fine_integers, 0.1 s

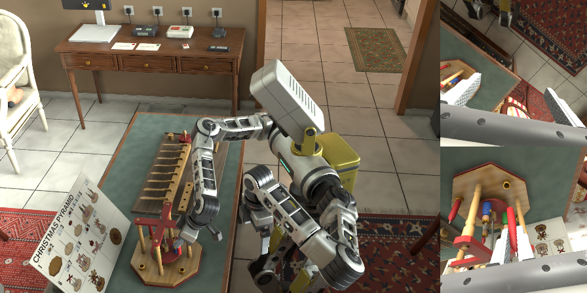R 503 42 987, 44 -25 -87, 49 87 0, 13. L 311 229 1151, 0 0 -100, 0 100 0, 110. Base. Camera 657 1003 2097, -24 -76 -60, -95 32 -2
50306,4245,98716,6667,25429,-1810,1251,31071,22940,115053,0,31411,7,11000,0,0,0

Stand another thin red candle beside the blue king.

50183,4120,93873,7208,25310,-1956,0,31058,22965,114983,-5,31417,-3,11000,-22,2,1
